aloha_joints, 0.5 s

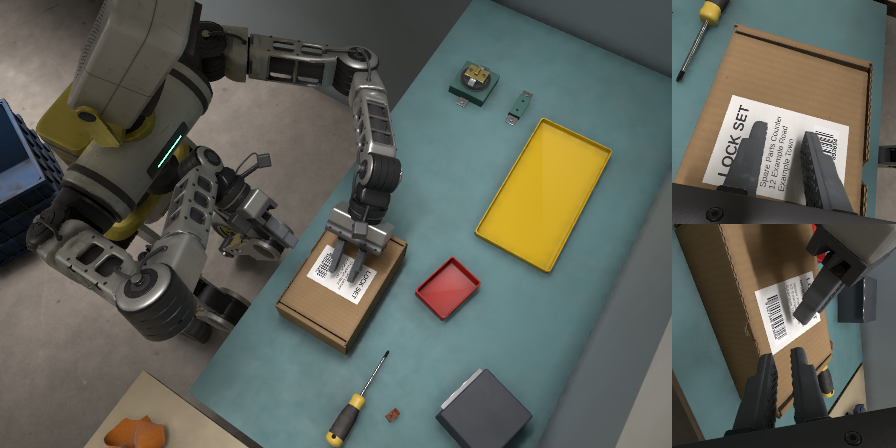R joints 117 10 -101 136 -116 100 39, 361 -24 142, 79 -5 -61, 61 -4 79, 13. L joints 76 29 -68 91 -79 70 -34, 473 -18 105, -2 -67 -74, -100 3 0, 28. Torso joints 292. Base. Camera 649 -316 1099, -21 35 -91, 89 46 -3
[1.325, 0.500, -1.182, 1.590, -1.386, 1.217, -0.598, 0.26, 2.039, 0.172, -1.763, 2.373, -2.031, 1.742, 0.686, 0.12, 0.292, 0.000, 0.000, 0.000]

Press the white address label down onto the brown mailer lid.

[1.289, 0.550, -1.197, 1.705, -1.419, 1.176, -0.543, 0.26, 2.097, 0.157, -1.753, 2.412, -1.966, 1.734, 0.739, 0.12, 0.293, 0.000, 0.000, 0.000]
